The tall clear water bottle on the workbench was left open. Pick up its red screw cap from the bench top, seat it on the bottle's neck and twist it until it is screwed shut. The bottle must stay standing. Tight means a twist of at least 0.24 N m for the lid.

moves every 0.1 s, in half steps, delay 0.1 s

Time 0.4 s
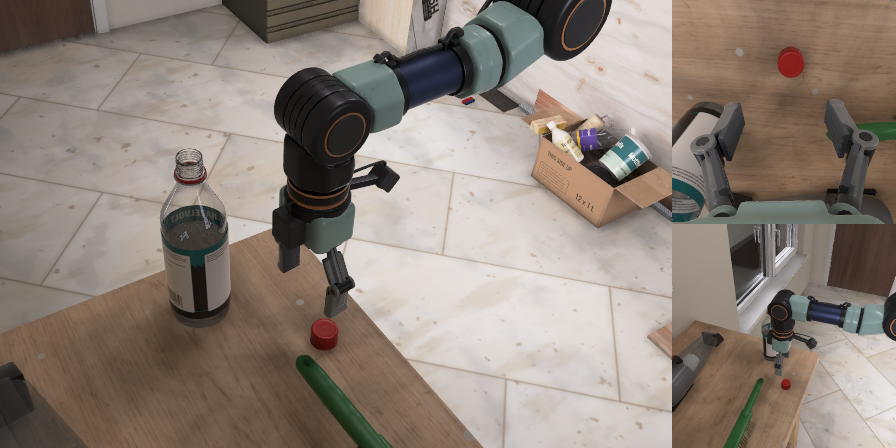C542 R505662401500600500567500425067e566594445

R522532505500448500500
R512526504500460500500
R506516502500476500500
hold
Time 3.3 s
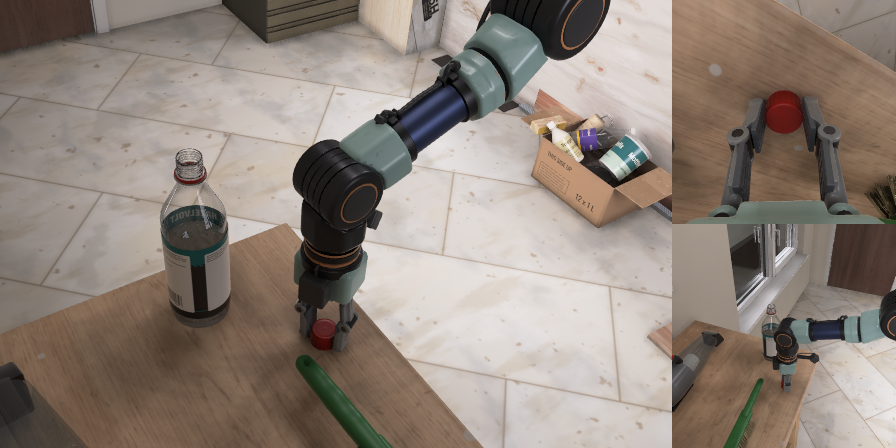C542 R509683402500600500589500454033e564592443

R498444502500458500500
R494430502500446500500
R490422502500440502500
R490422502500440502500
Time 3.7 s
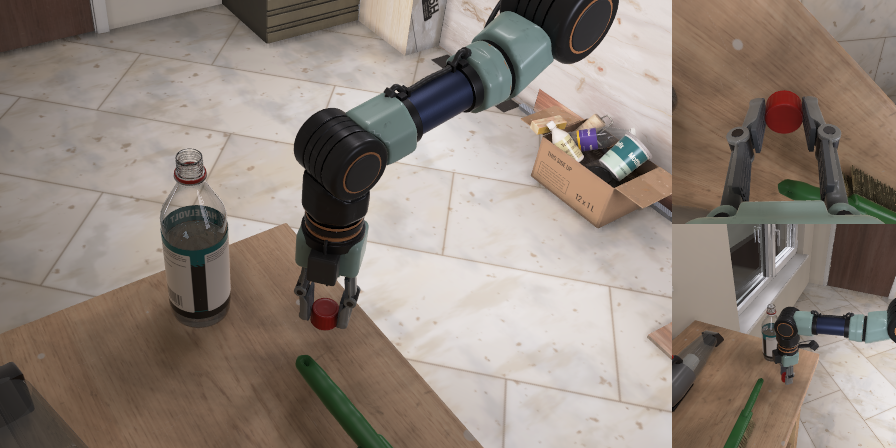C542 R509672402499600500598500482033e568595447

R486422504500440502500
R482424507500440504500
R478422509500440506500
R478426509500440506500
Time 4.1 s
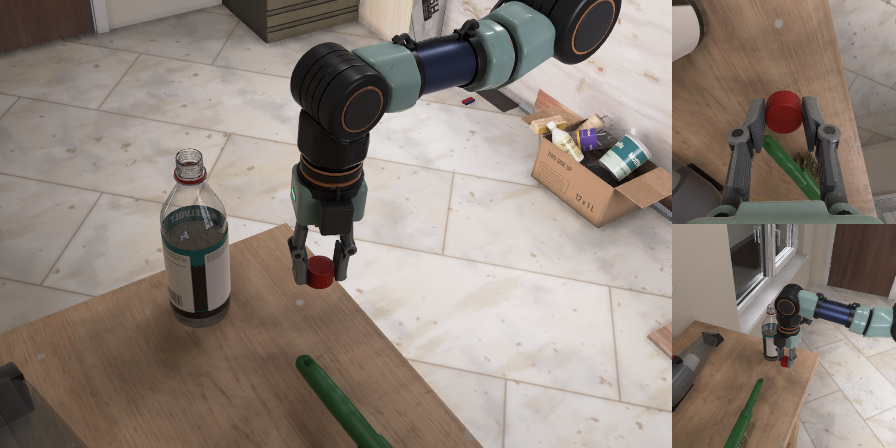C542 R506654403497600498596503527033e570596449

R474426509500438506500
R470428511500440508500
R464430511500442510500
R460430513502440512500
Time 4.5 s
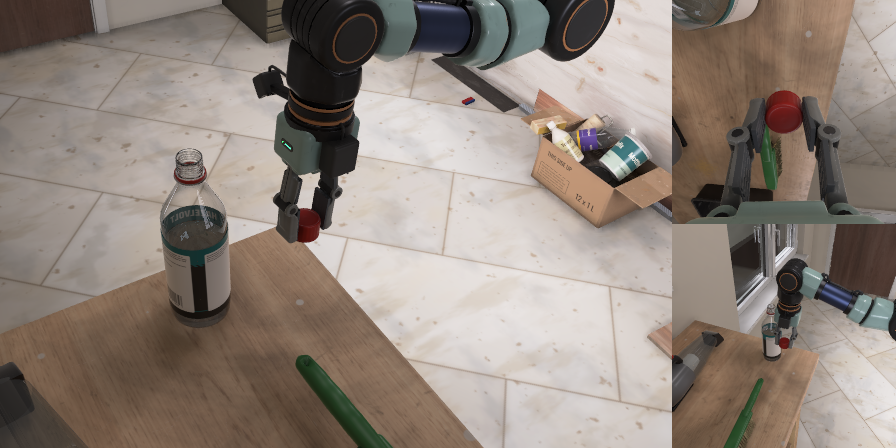C542 R500639405493600495575508566033e567595449

R454436515502442512500
R450442517502442514500
R443450520504442516500
R441460522506444516500
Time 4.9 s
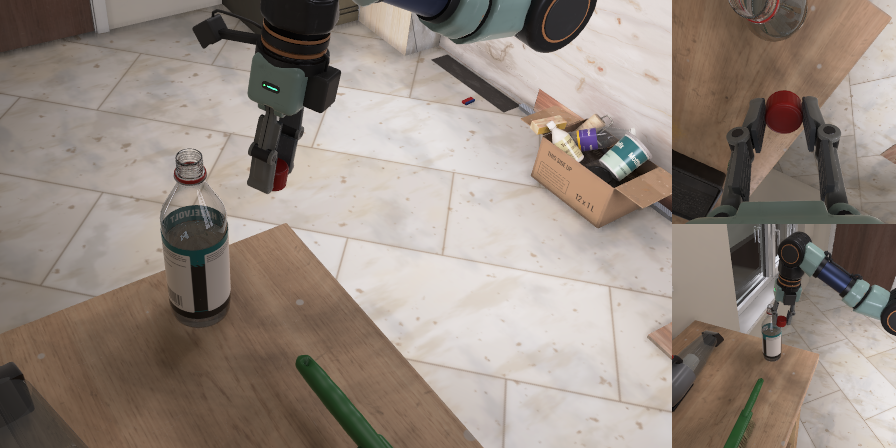C542 R491624409486599492537513592033e561593449

R441476522506448516500
R445492520506454516500
R458502515506466514500
R470504511504478510500
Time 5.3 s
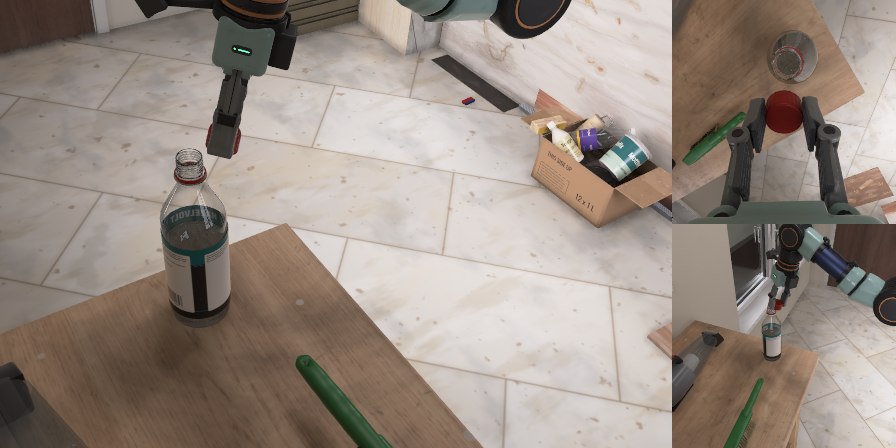C542 R478618413479597489497510599033e555589450

R486504504502488506500
hold
hold
hold
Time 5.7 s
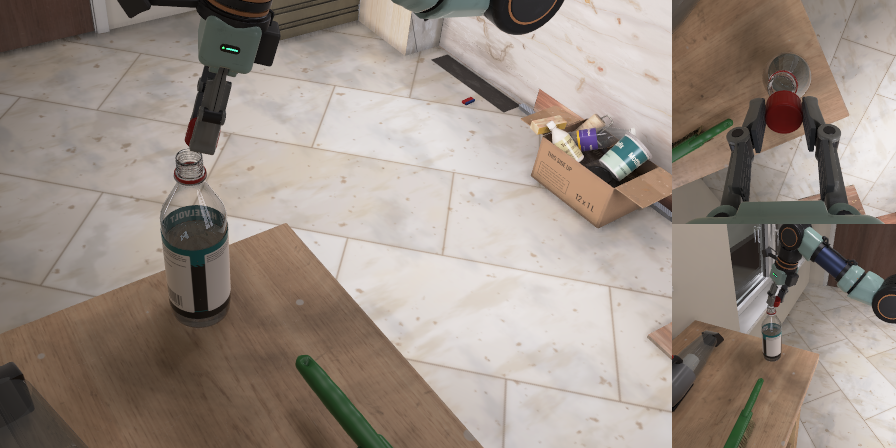C542 R474619415475596489486508599033e554589450

R500502500
R496504498
R494504496
R492504496
R492506496
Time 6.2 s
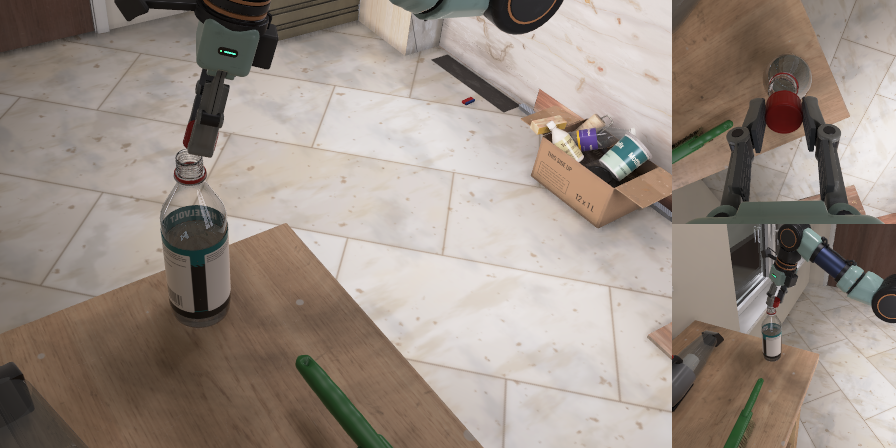C542 R473620414475596489486508599033e554589450

R492506496
R492506496
R494508496
R496510498
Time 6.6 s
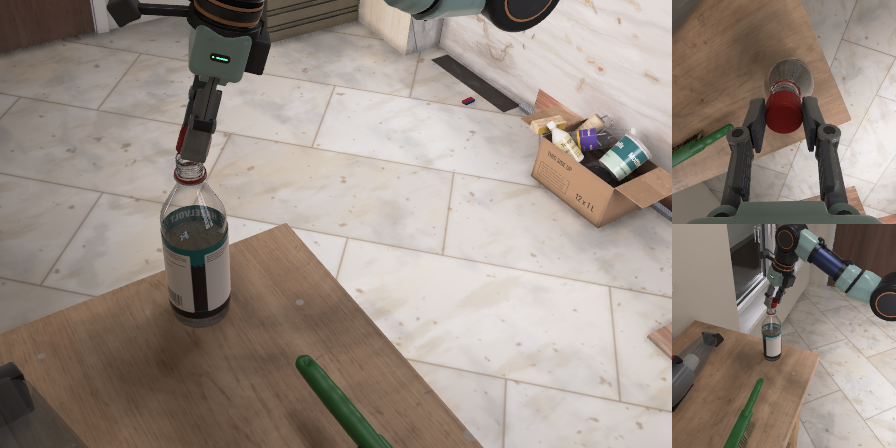C542 R471621413475596489486508599033e553588449

R498512498
R498512500
R498510500504500492500
R496508498509500478500
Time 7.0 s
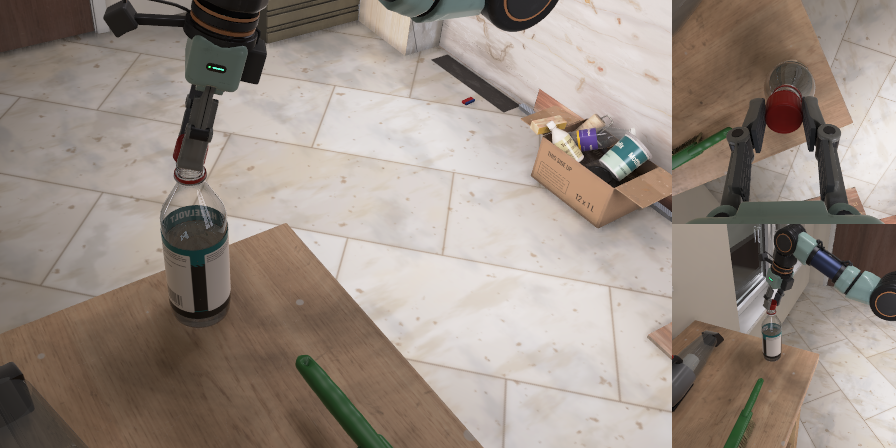C542 R471624413475596489486508599033e553588449

R494508496513500470500
R496508498515500468500
R498506500511500476500
R500506500
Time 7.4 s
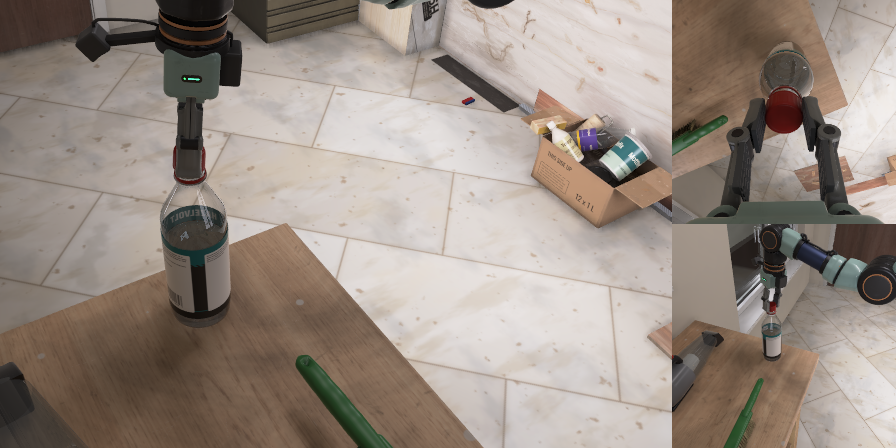C542 R470626413495600498487502599033e542578445

R502508500
R502510500
R504512500
hold
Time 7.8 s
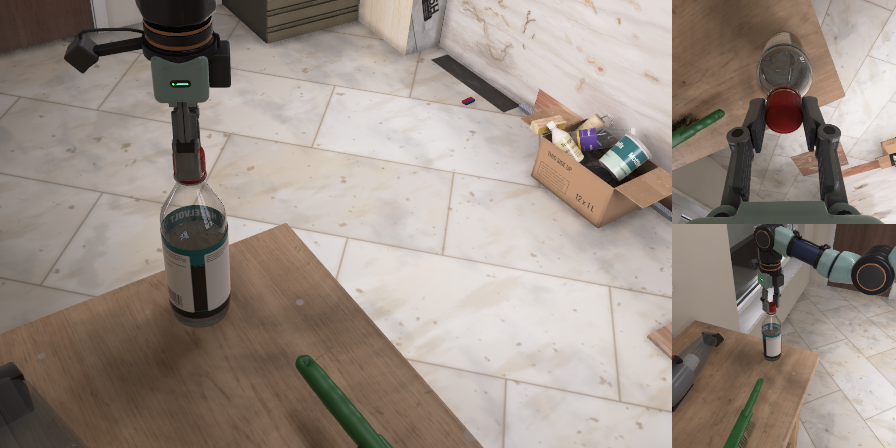C542 R469626413500600500487500599033e539574444

R502500500
hold
hold
hold
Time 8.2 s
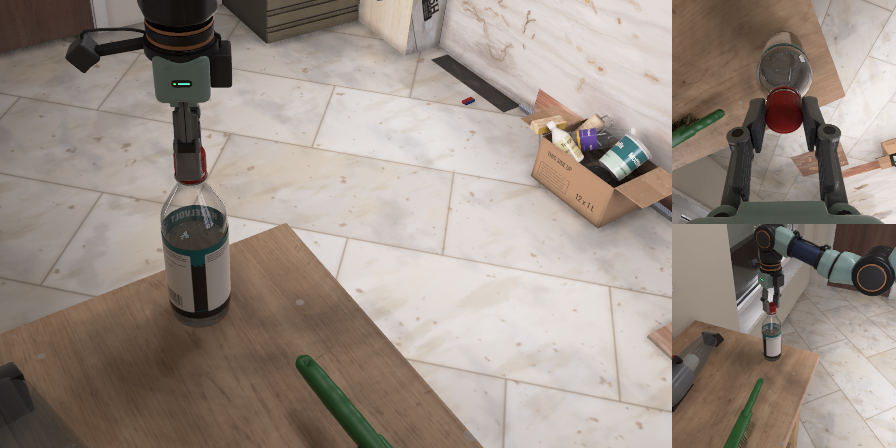C542 R470626413500600500487500599033e540575444

hold
hold
R500504500
R502510502
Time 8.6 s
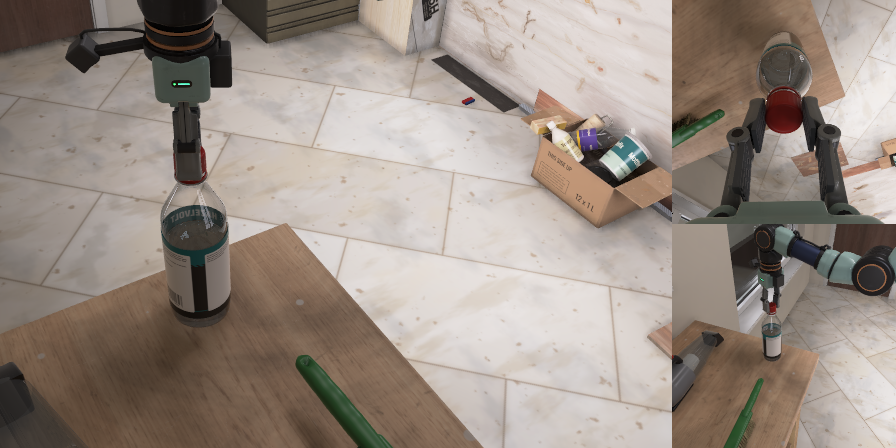C542 R470626413500600500487500599033e540575444

R506514502500518500500
R506520502500550500500
R506522502500578498500
R506522502500598498500
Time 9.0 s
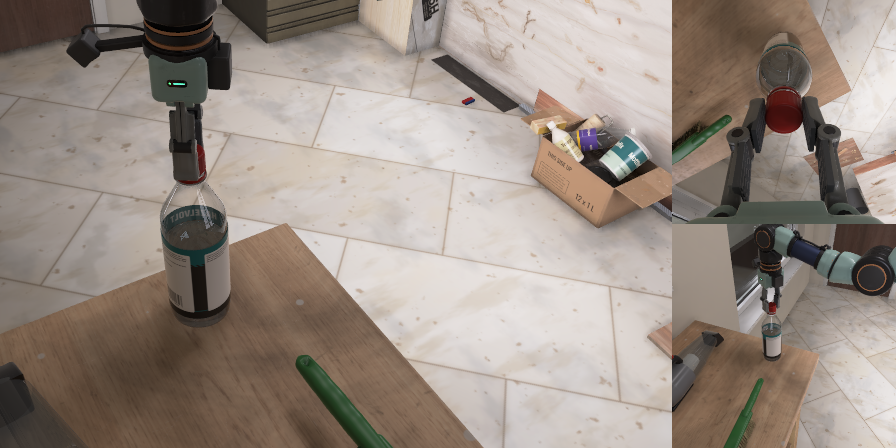C542 R470626413500600500504500600033e540575444

R506524502500608498500
R506524502500612498500
R508522504500610498500
R508522504500610498500
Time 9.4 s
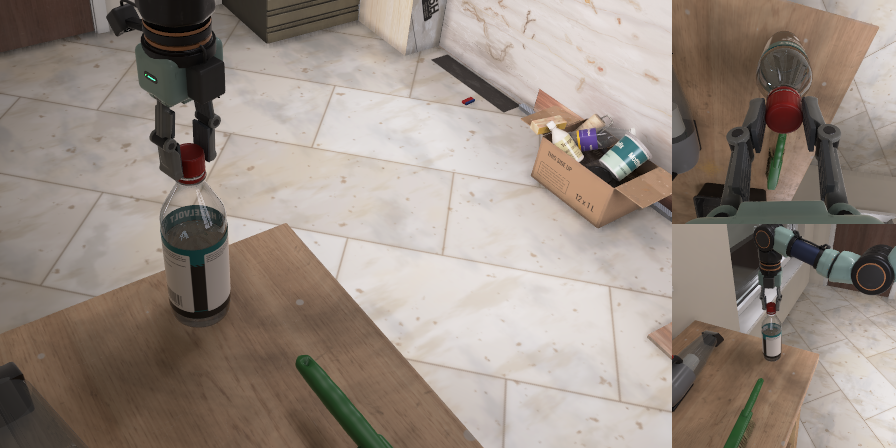C542 R469626413500600500573500568033e539574444

R508522504500612498500
R508522502500612498500
R506522502500612498500
R506522504498612498500
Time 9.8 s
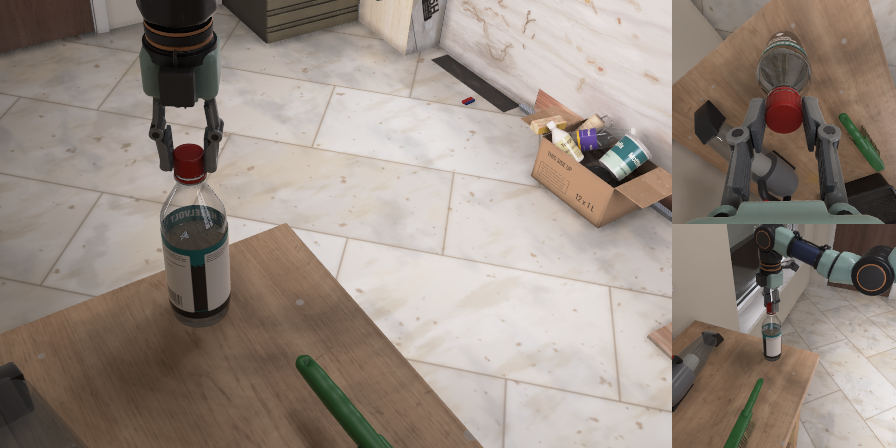C542 R470627413500600500600500493033e540575444

R508524504498610500500
R506522504500610498500
R506522504500610498500
R508522504500612498500
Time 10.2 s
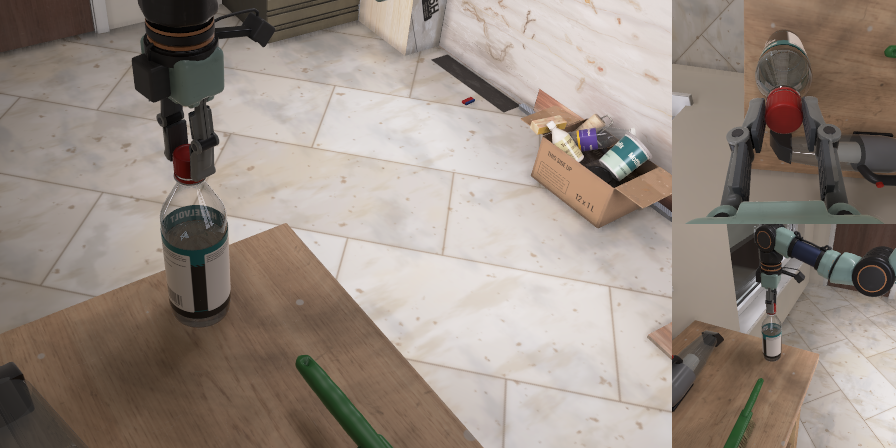C542 R470627413500600499562500422033e540575444

R508524504500610498500
R506524504500610498500
R506524504500612498500
R508522504500610498500
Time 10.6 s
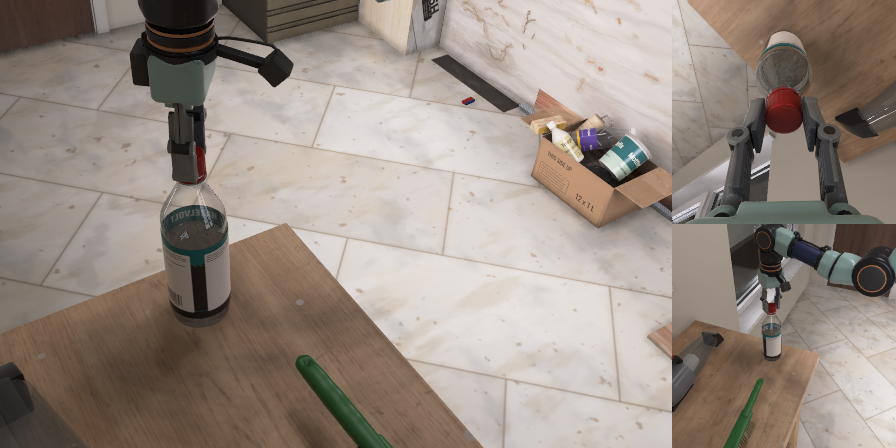C542 R470627413499600500483500401033e540575444

R508522504500600498500
R508524504500580498500
R508524504500560498500
R508524504500544498500
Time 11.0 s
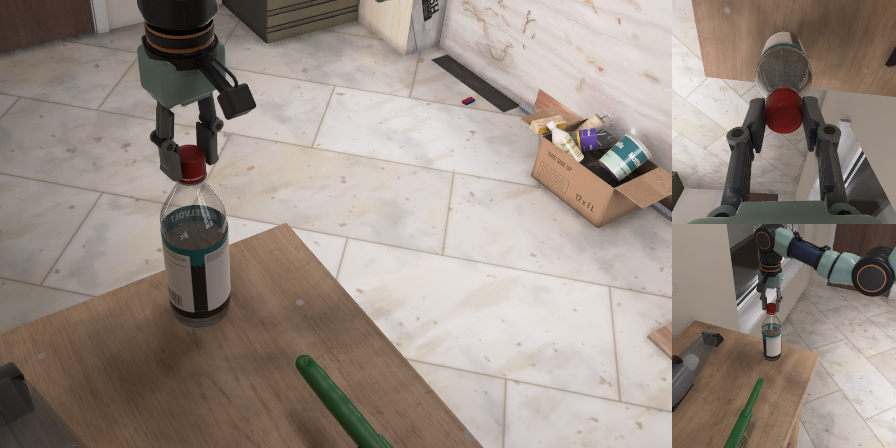C542 R470627413500600500422500437033e540575444

R508524506500538498500
R508524506500538498500
R508524506500532498500
R508524504500522498500
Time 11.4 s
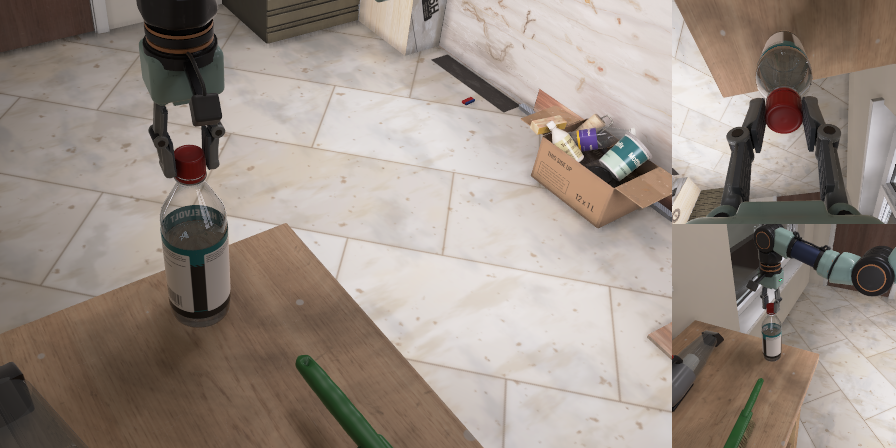C542 R470627413500600500407500463033e540575444

R508524504500518498500
R508526504500516498500
R504502502500494500500
hold
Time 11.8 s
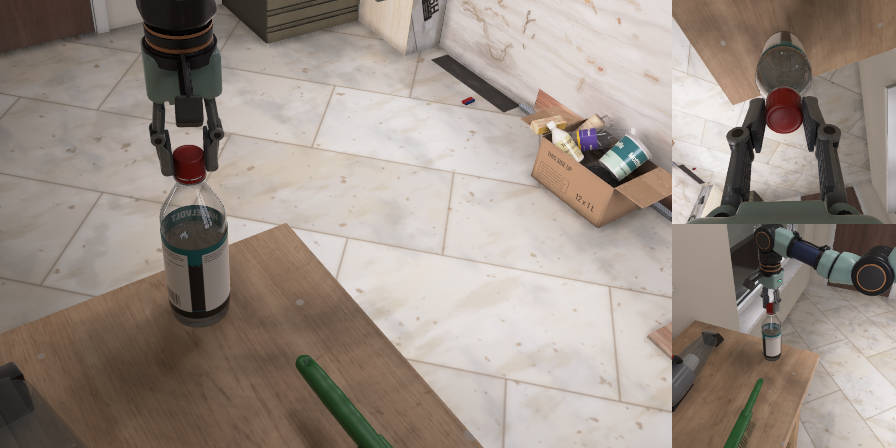C542 R470627413500600500403500475033e540575444

hold
hold
hold
R500502500500500500519
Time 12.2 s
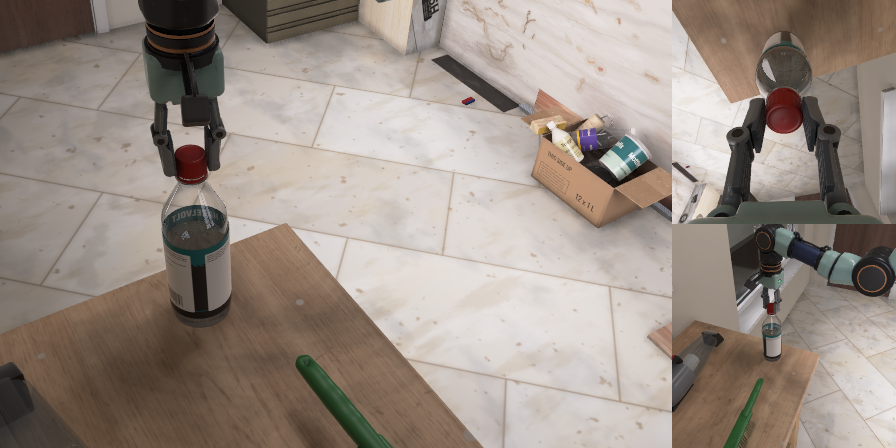C542 R470627413500600500404500470033e540575444

hold
hold
hold
hold
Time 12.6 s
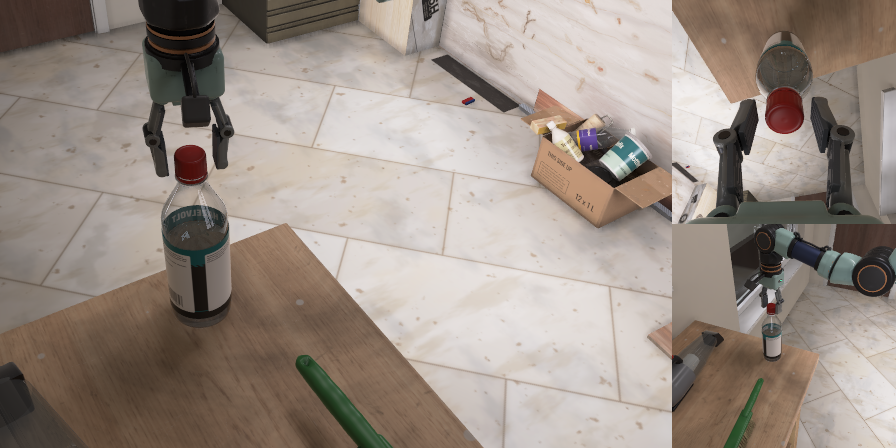C542 R470627413500600500405500470053e540575444

hold
R500480502498500504540
R504438502494500514540
R514412508491500520540
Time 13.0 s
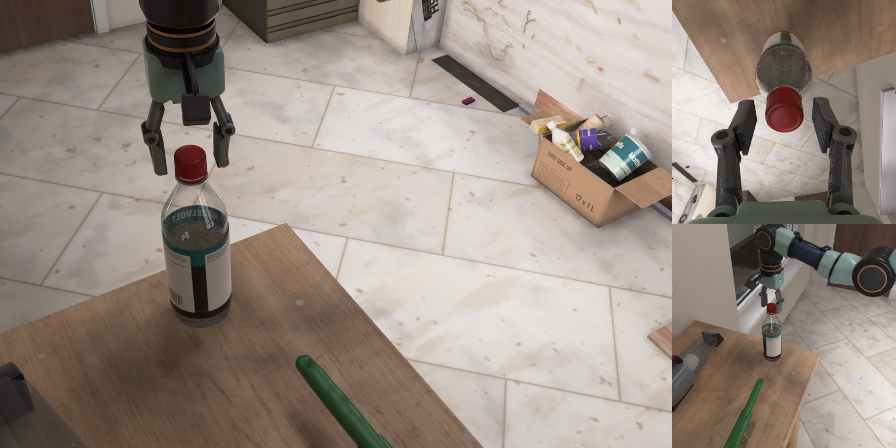C542 R470626413498600500405498470053e540576444

R530414513493500518535
R530436513494502510500
R516470506498500504500
hold
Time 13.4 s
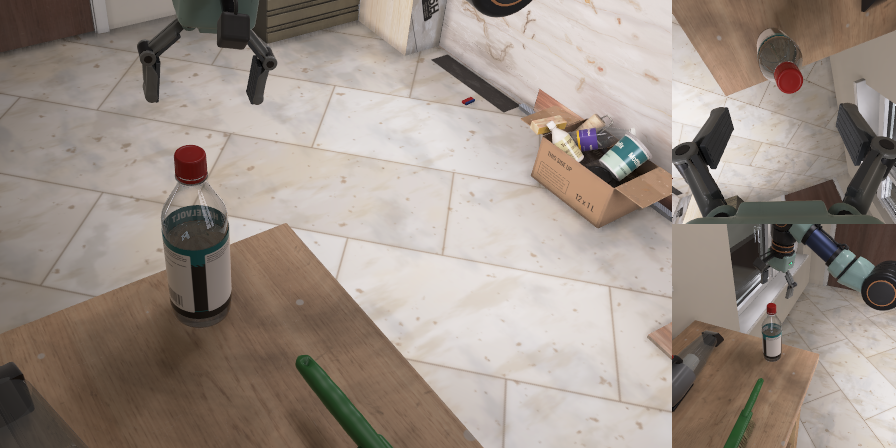C542 R475608415485599494406484471096e547583447

hold
hold
hold
hold
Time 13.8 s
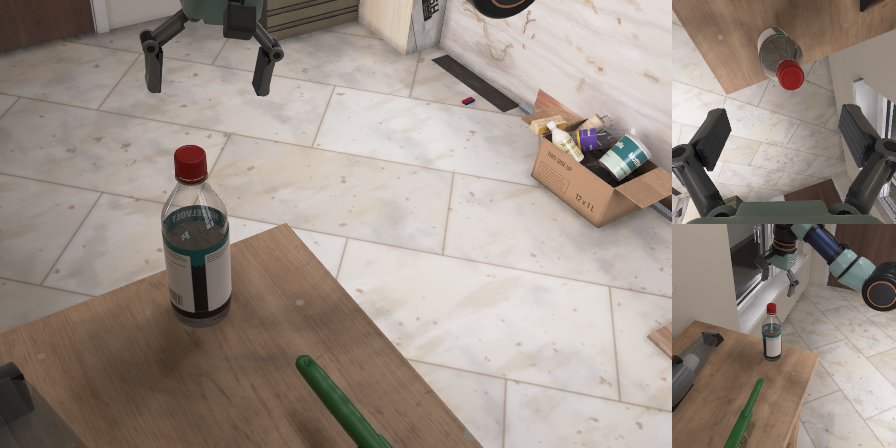C542 R475607415485599494406484471096e547583447

hold
hold
hold
hold
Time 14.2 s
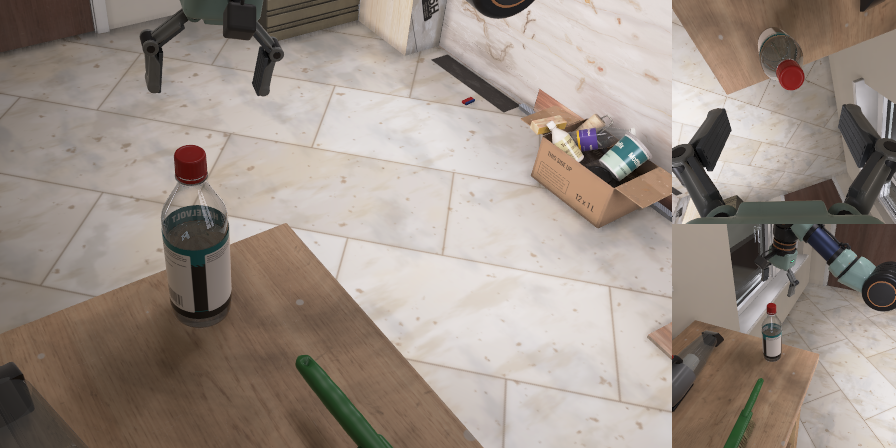C542 R475607415485599494406484471096e547583447

hold
hold
hold
hold
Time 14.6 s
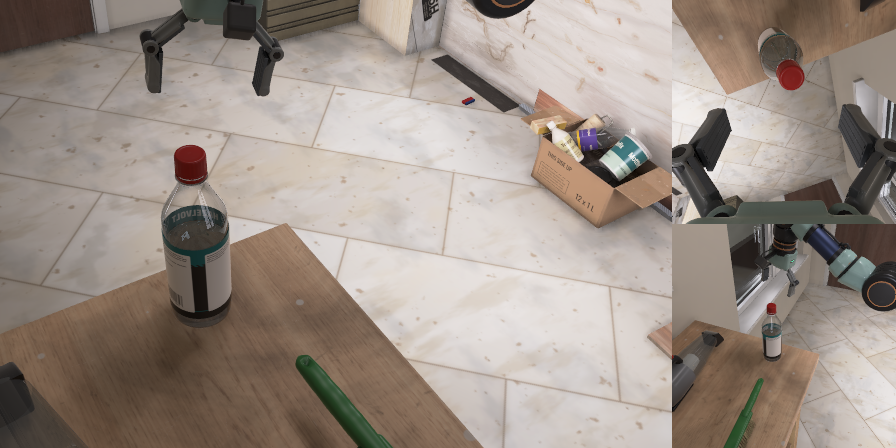C542 R475607415485599494406484471096e547583447

done
